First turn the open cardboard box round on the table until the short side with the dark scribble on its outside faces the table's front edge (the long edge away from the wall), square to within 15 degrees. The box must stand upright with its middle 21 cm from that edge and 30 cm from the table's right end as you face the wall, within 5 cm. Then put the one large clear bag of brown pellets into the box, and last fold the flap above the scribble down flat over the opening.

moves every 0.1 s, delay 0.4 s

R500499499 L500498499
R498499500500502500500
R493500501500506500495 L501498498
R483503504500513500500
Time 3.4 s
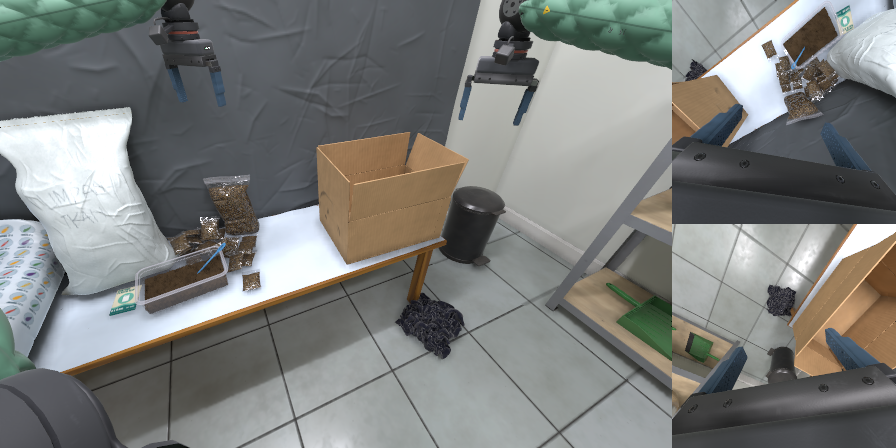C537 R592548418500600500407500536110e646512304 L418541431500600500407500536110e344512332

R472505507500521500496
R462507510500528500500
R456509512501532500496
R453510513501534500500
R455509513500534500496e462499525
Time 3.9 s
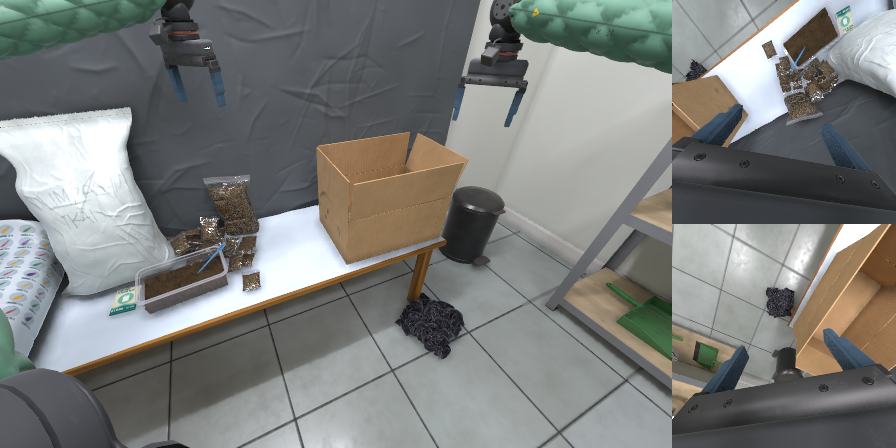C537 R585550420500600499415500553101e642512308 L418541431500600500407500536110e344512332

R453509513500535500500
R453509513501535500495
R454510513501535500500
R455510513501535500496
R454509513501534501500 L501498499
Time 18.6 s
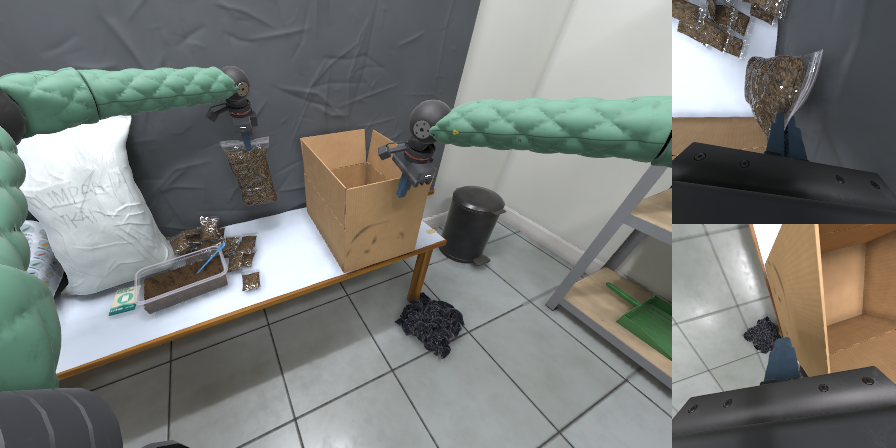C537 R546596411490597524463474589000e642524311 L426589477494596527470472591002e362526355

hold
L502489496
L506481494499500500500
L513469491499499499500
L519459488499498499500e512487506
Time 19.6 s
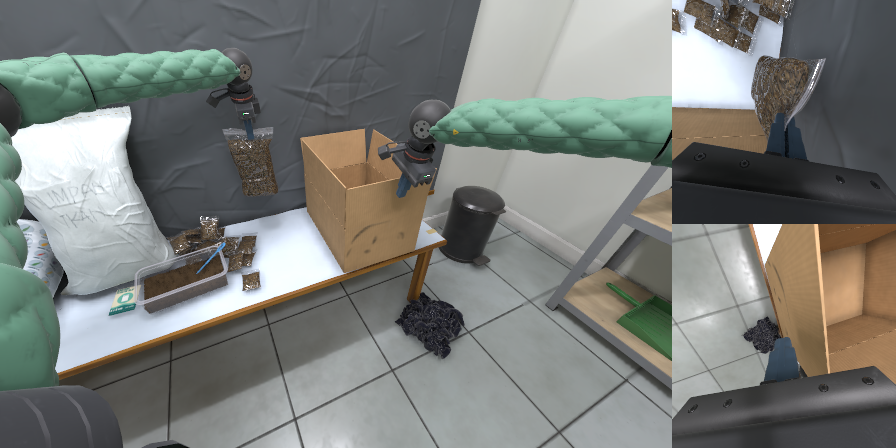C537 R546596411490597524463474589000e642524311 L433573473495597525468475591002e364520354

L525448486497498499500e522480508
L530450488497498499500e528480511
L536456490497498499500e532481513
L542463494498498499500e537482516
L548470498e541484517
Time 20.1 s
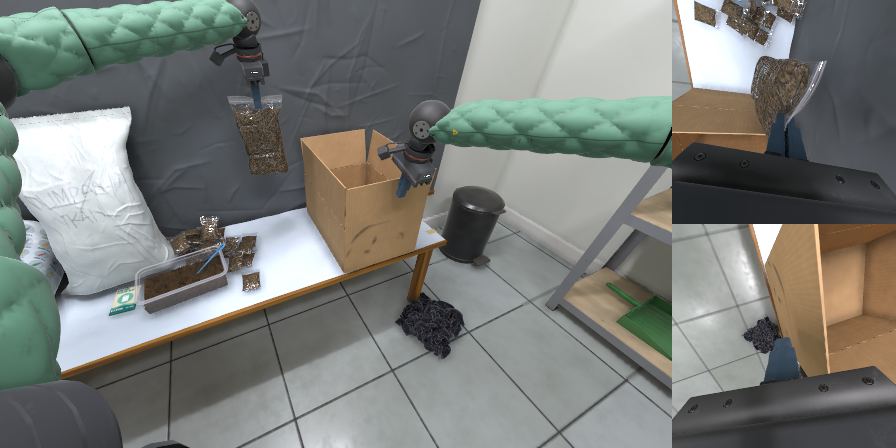C537 R545596411490597524463474589000e642524311 L446547466496598520464480591002e370509355

L552479502e545488519
L554487505500500499500e547492520
L555493507e549495520
L555495508501500499500e551497520
L556497508e553500519
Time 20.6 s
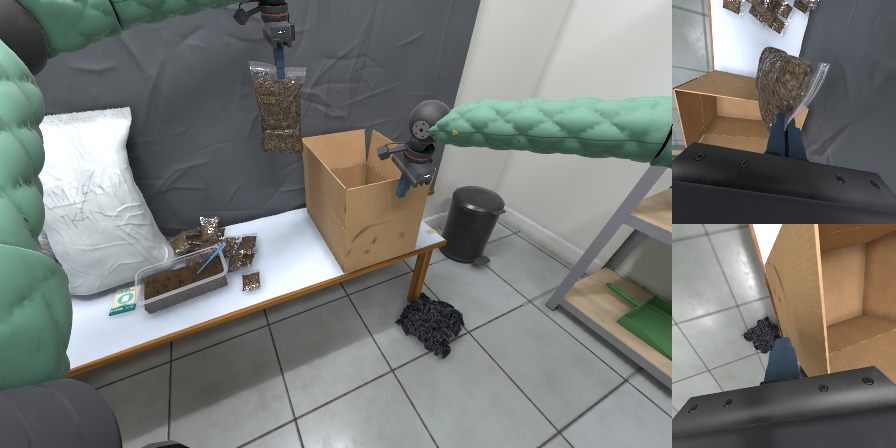C537 R545596411490597524463474589000e642524311 L469530464497598517462483591002e387499361

L554499508e554502518
L551508508e552508518
L548520508501500499500e547514518
L535533506500500499500e534519516
L524542505499500499500e526524515
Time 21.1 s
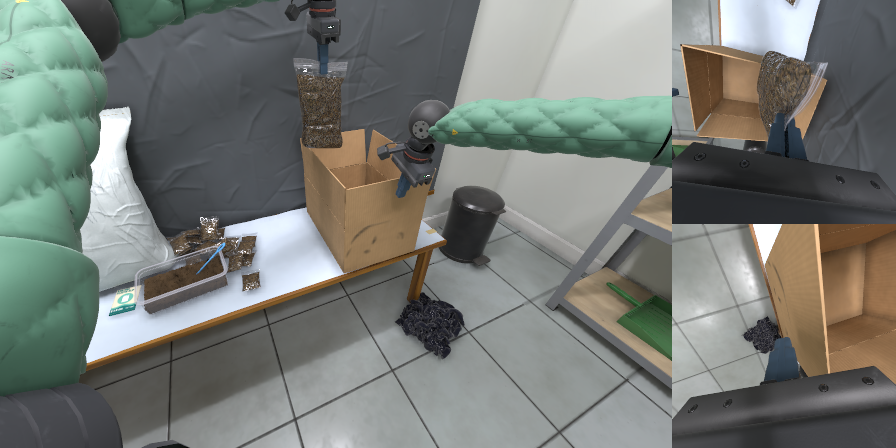C537 R545596411490597524463474589000e642524311 L498530469498599517461484591002e411495369

L513547503e516527514
L506549502499500500500e511528513
L502551501498500500500e508529512
L501552501e508530512
L501550501499500500500e508530511
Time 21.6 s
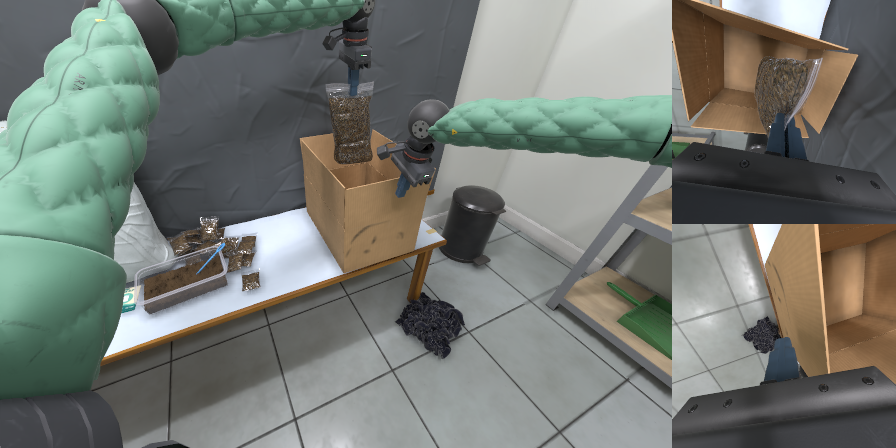C537 R545596411490597524463474589000e641524311 L515548473499599516461485591002e423501375

L502551500e510530511
L502551501499500500500e511531510
L501551501499500500500e512532510
L501548501499500500500e513532510
L501545500499500500500e514530509
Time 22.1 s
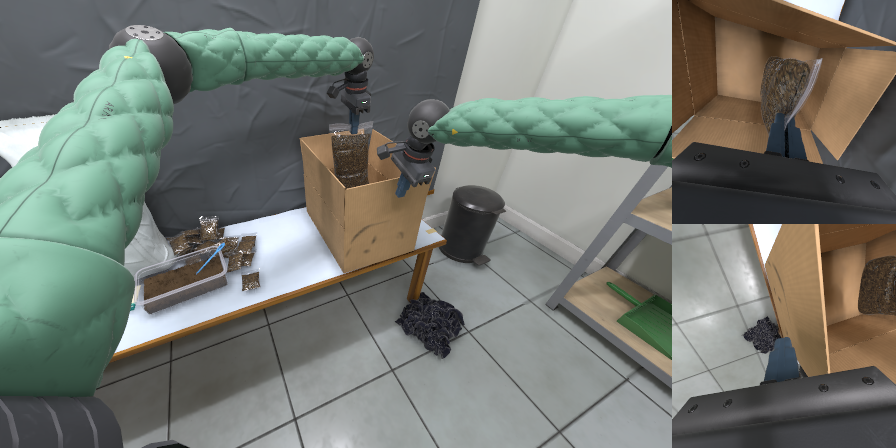C537 R545596411490597524463474589000e641524311 L516581474499599513461488591002e423516380

L501537500e513526507
L501530499e512524506
L500527499e512523506
L500527498e511522505
L502526493499500500500e512520505
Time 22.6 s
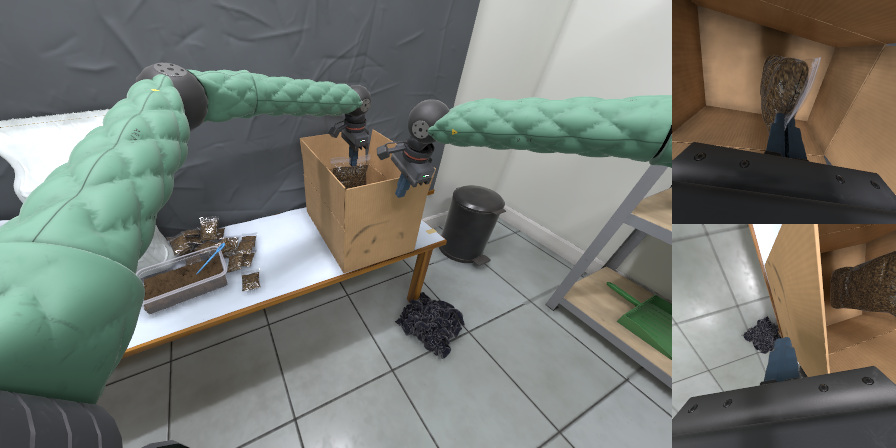C537 R545596411490597524463474589000e641524311 L516608475499599511461490592002e425528383

L506521487497500499500e509519503
L510513476495500498500e507514503
L513509467493500498500
L515507462492501498500
L515508462491501498500
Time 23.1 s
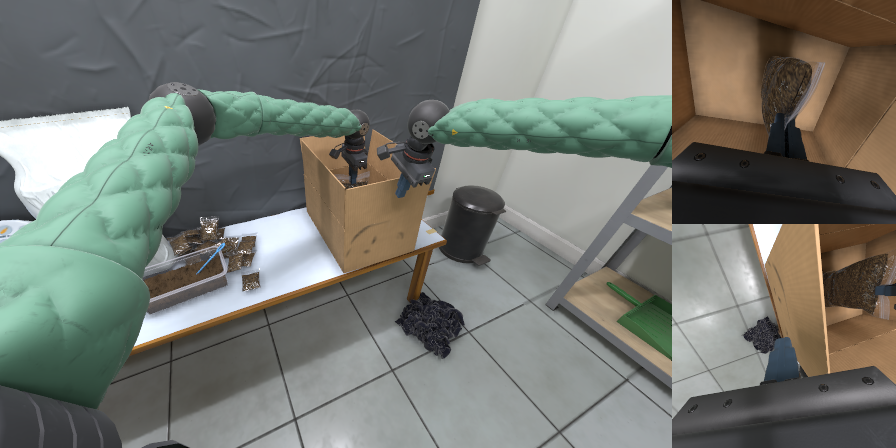C537 R545596411490597524463474589000e641524311 L518623473500600509461491592002e426535385

L515507463492500498500e504511502
L515507462492500498500e505509502
L514506463492500499500e506510502
L514507464492500499500e506512502
L511506472493500499500e506513502
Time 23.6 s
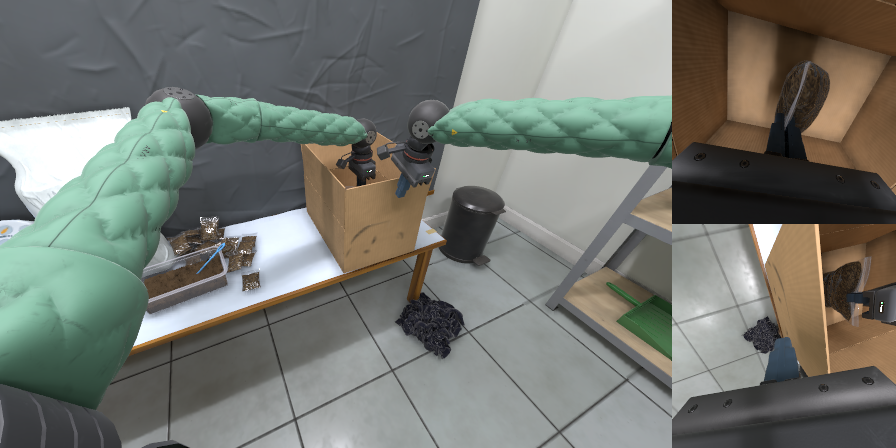C537 R545596412490597524463474589000e641524312 L525626455504600497461505592002e424537385

L507503480495500499500e506511502
L503501488e506509502
Le507506502
hold
hold
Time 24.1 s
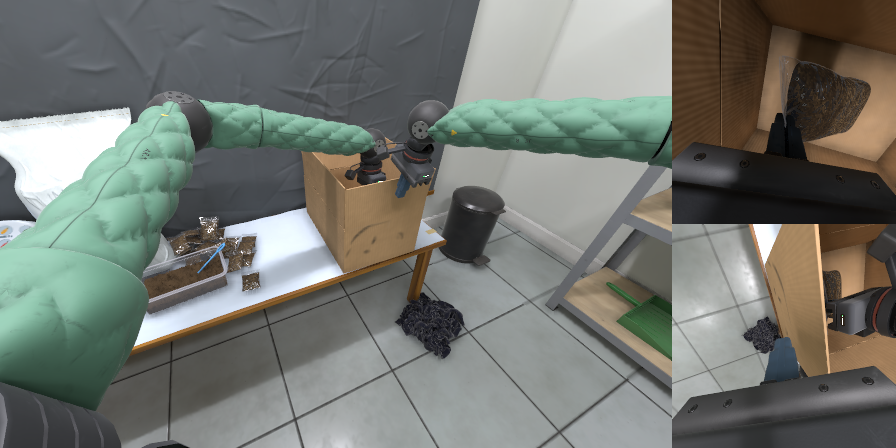C537 R545596411490597524463474589000e641524312 L531629440506599485462516591002e423539385

hold
L500501500500500500530
hold
hold
hold
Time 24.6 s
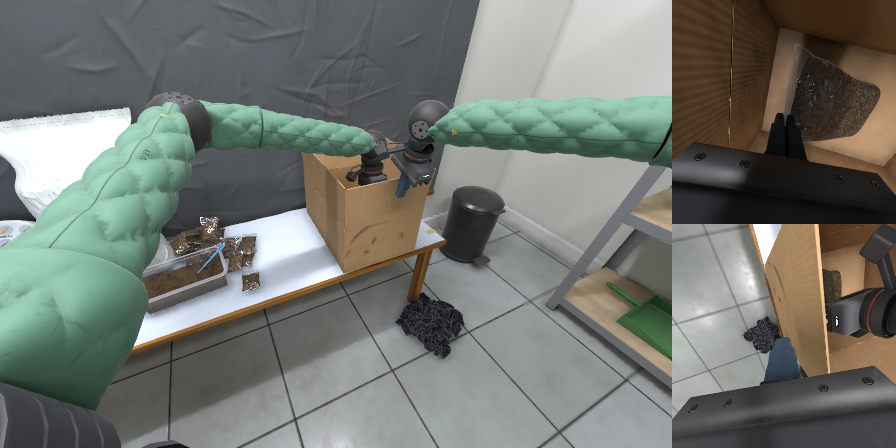C537 R545596411490597524463474589000e641524312 L532629439507599484462517591002e423538385

L499498500
L498491501
L498481503
L497469505
L496459507501500500507e502486498
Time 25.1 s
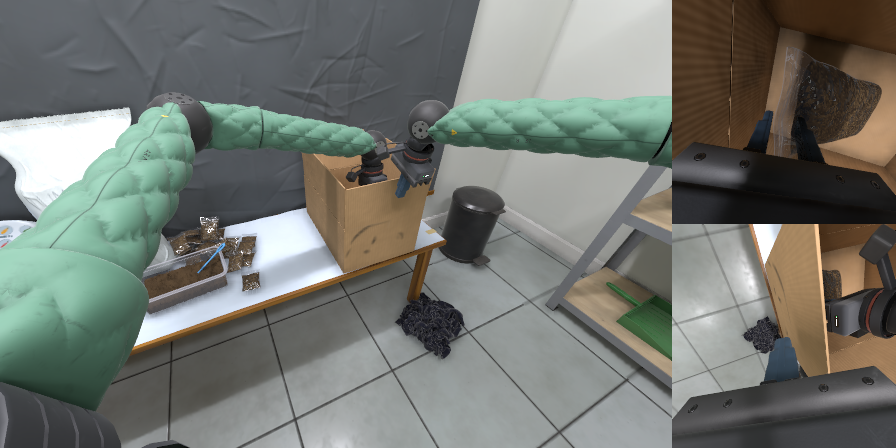C537 R545596412490597524463474589000e641524312 L532629439507598484462518591031e423539385

L493452510504500501500e502479497
L490450513507500502513e500478496
L488450516509500502500e499479496
L487450517510500502507e498479495
L486449518510500502500e499480495
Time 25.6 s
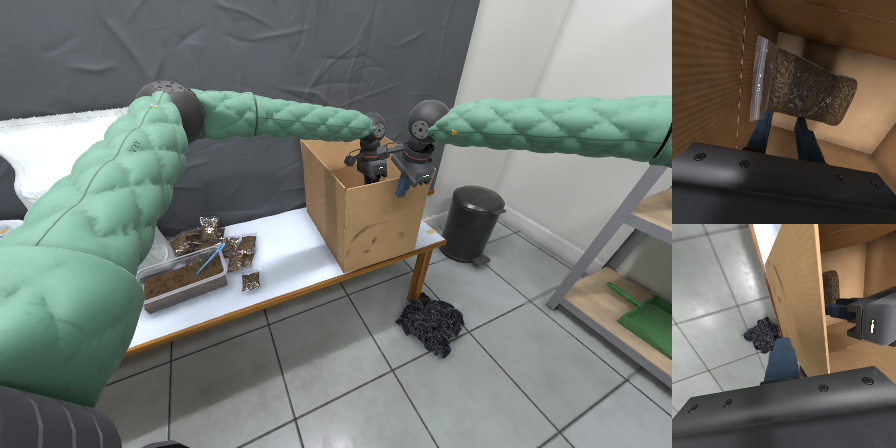C537 R545596411490597524463474589000e641524311 L530612442507599486462515591035e421530383

L483451517510499503507e497481494
L475454514509499502500e490483493
L465463509507500502507e480489491
L455477504504500501500e472497491
L450485499501500501506e467502490
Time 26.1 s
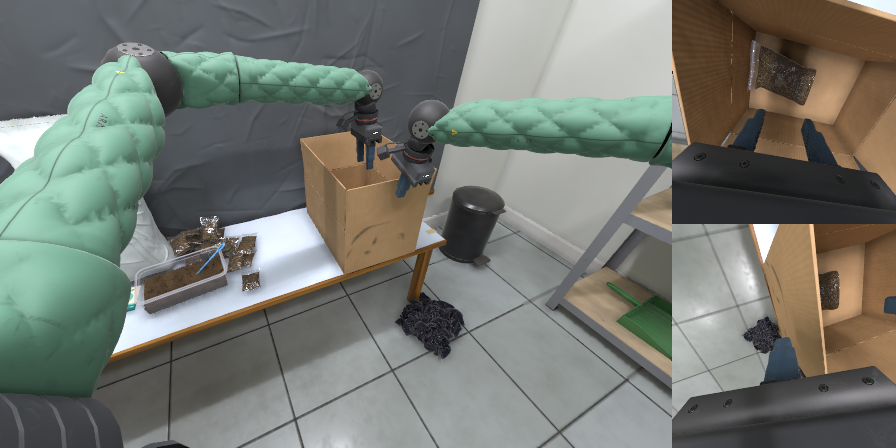C537 R545596411490597524463474589000e641524312 L522586452503600504461498592059e415516379

L448491497500500500500e465506489
R500499499 L448492496500500500506e465507488
L448493496e466508487
L453492496e471507488
L466494497
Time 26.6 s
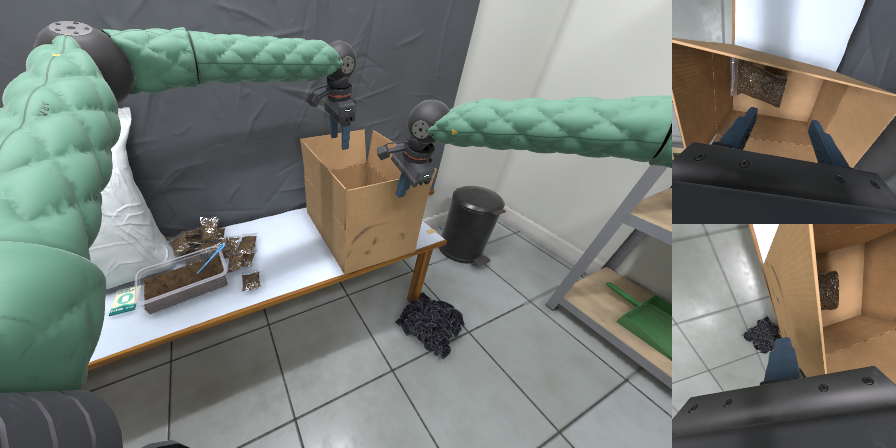C537 R545596411490597524463474589000e641524312 L499574454502599511461491592072e396512371

L479496498
R502499499 L491497498
L498498498500500501503
hold
L501498499
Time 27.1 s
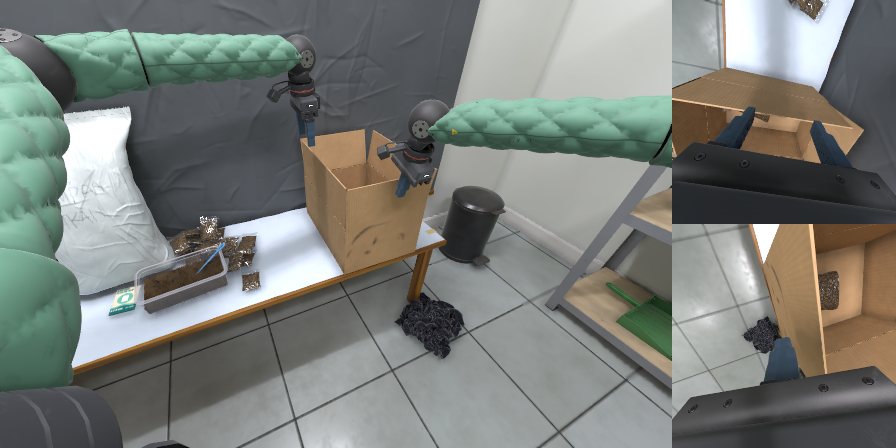C537 R545596412490597524463474589000e642524312 L478572453502599510461491592078e381514364

R499498499
hold
L500498499
hold
hold
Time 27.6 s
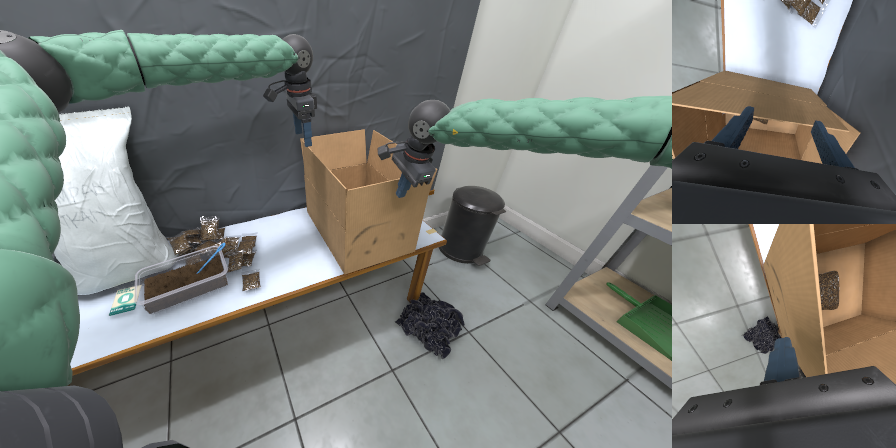C537 R545596411490597524463474589000e642524312 L477572453501599510461491592081e380514364

hold
hold
L501498499
hold
L501498499
L501498499
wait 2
R499499504
R496500510
R492501520
R489501529e473508522
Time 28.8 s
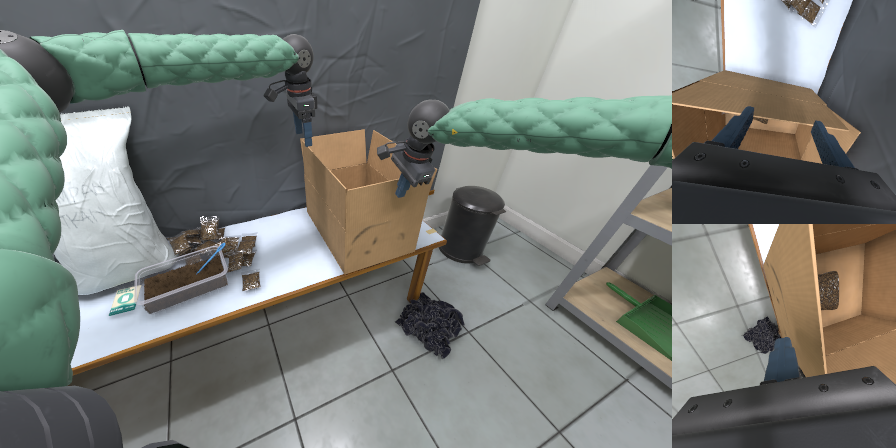C537 R545596411490597524463474589000e642524312 L477572453501599510461491592081e380514364

R486504534
R485506537
R485513535
R486517533
R487524529
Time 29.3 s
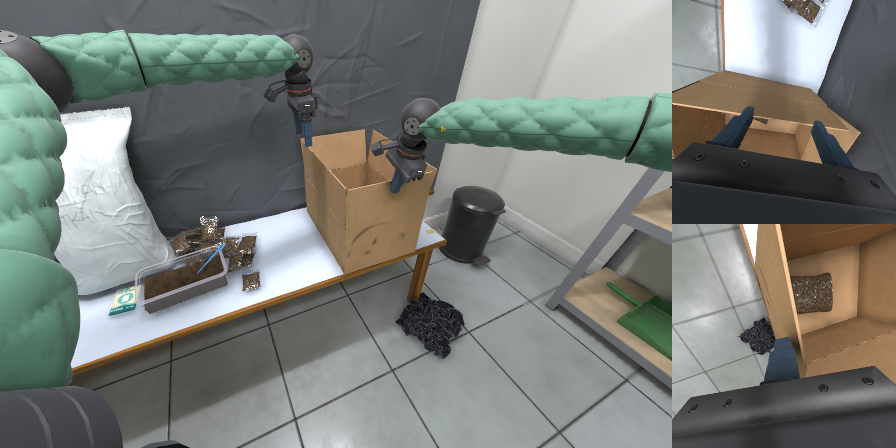C537 R541597422490597523463474589000e632526319 L477572453501599510461491592081e380514364

R490528525
R492533520
R494532514
R497529507
R498523503
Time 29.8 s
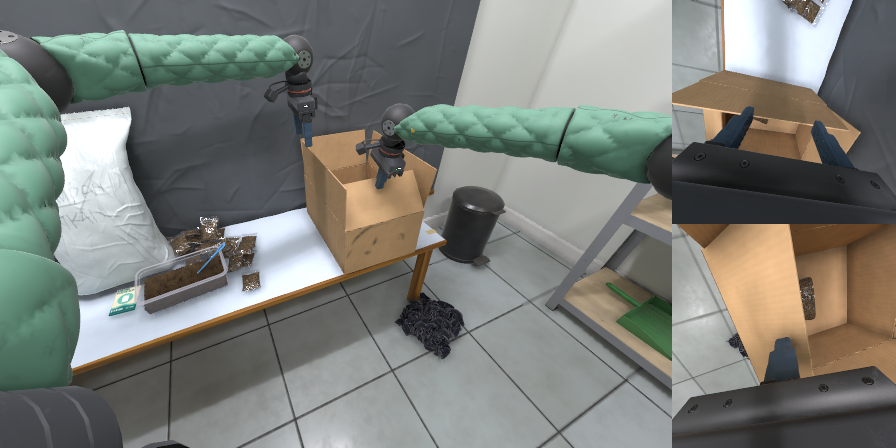C537 R534607440490597523463475589000e617536330 L477572453501599510461491592081e381514364

R500517501501500500500
R500511500
R500505499
R500504499
hold
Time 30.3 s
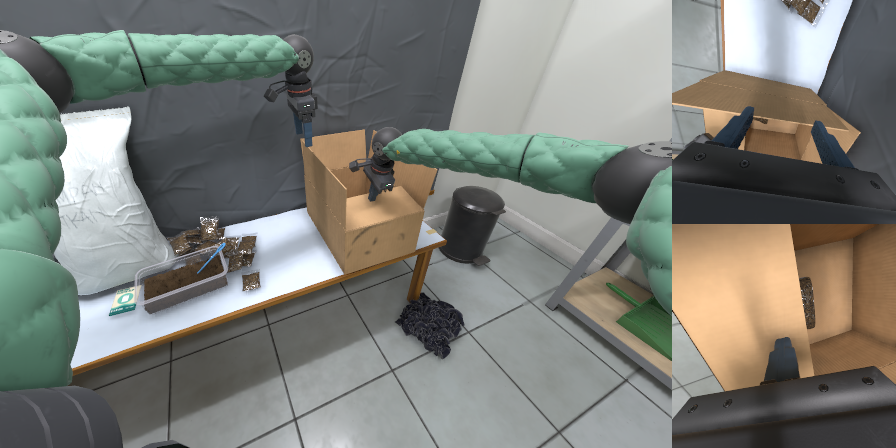C537 R531622446490597523463475589000e612545333 L477572453501599510461491592081e381514364

hold
R500496498500500500510
R501488496500500500511
R503473491e502487498
R506459486500500500516e507479495
R509454480e514479491
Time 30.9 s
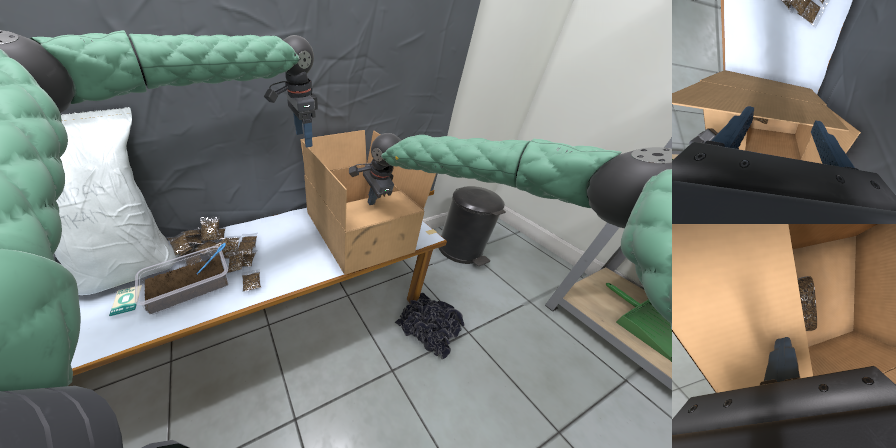C537 R531625446490597524463474589000e612546333 L477572454501599510461491592081e381515365

R510457475500500500516
R513459472
R513461470500500500516
R513462470
R513461469499500500515
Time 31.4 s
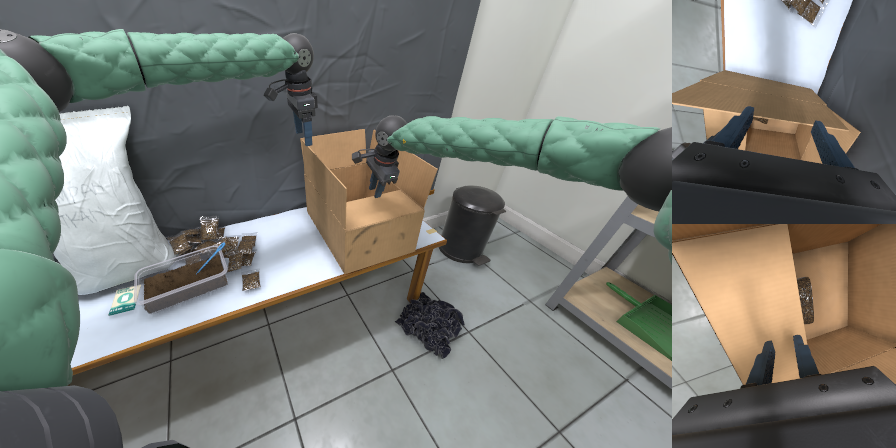C537 R534608439490596524463474589038e620533328 L477572453501599510461491592081e381514364

R513462470
R512465472499500500505
R508474479
R505482486
R503492493
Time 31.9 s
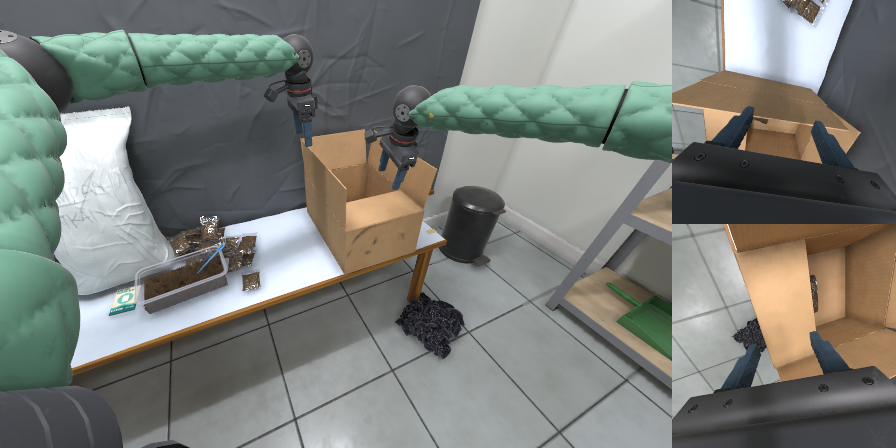C537 R540588424490596524463474589075e633521317 L477572453501599510461491592081e380514364

hold
hold
hold
hold
hold
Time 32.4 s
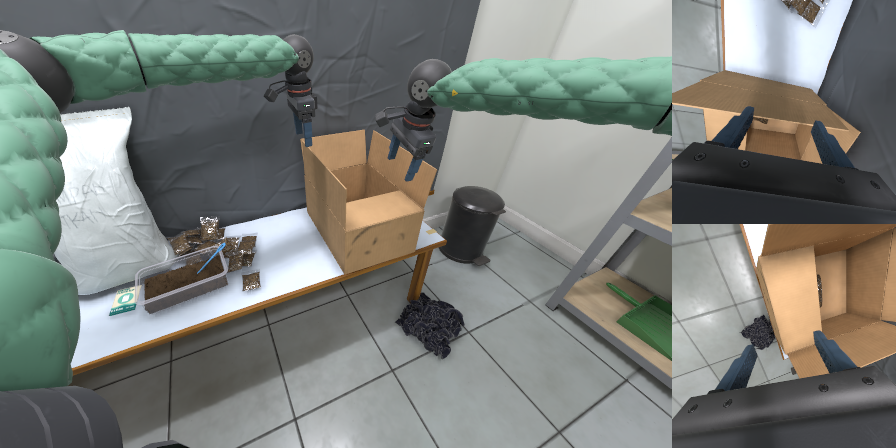C537 R544578416490597524463474589080e638517313 L477572454501599510461491592081e381515364

hold
hold
hold
hold
hold
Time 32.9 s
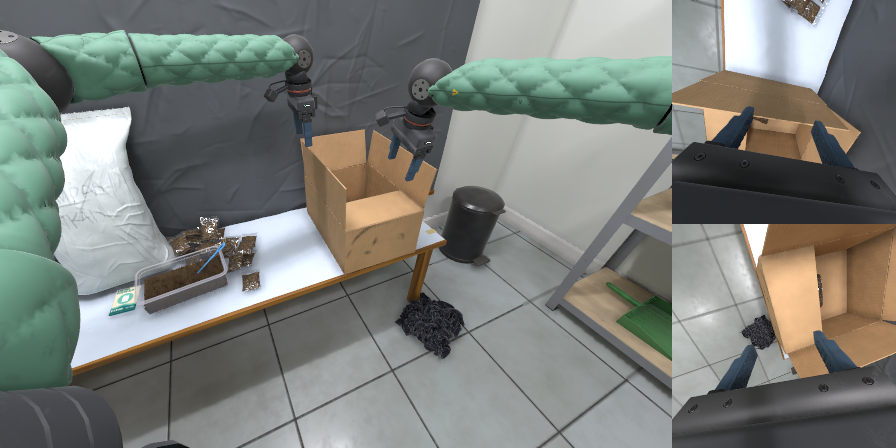C537 R544578416490597524463474589080e638517313 L477572453501599510461491592081e380514364

hold
hold
hold
hold
hold
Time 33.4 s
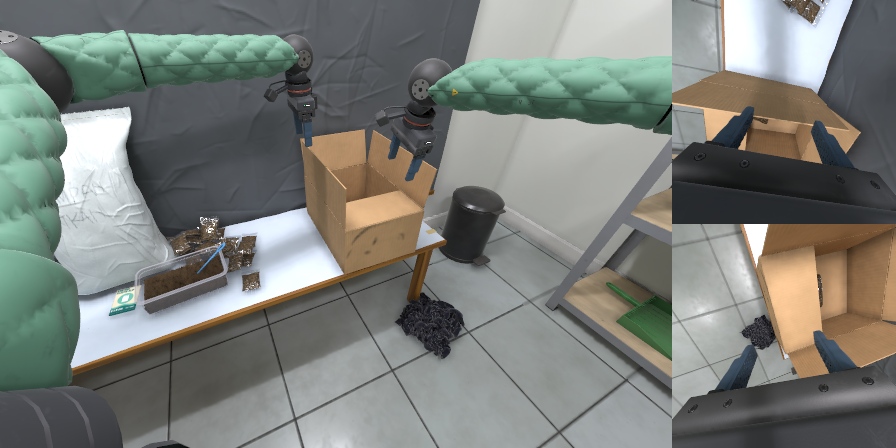C537 R544578416490597524463474589080e638517313 L477572453501599510461491592081e380514364

done
